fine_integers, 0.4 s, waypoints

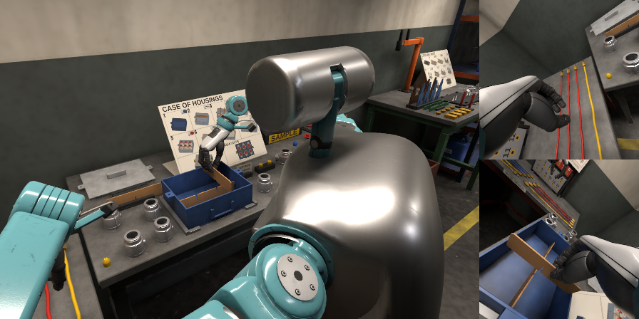R 475 -260 974, 0 5 -100, 50 87 4, 0, tips 15 41 124, 21 54 126, 5 54 125. L 472 300 1033, 0 0 -100, -100 0 0, 15, tips 15 -31 124, 21 -62 125, 4 -62 125. Base. Camera 15 480 1463, 39 -80 -47, -90 -44 0
47531,-26026,97407,-8044,-30261,-708,0,1531,4121,12443,2113,5382,12568,477,5442,12509,47163,29960,103318,-22143,22224,-27,1548,1529,-3130,12391,2124,-6175,12497,409,-6182,12470,0,0,0

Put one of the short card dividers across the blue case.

47530,-26025,96592,-8043,-30258,-703,0,1718,5725,11797,2013,4282,12068,449,4928,12258,47167,29954,103313,-22143,22225,-25,1577,1542,-3106,12396,2123,-6091,12505,413,-6102,12478,9,-3,0
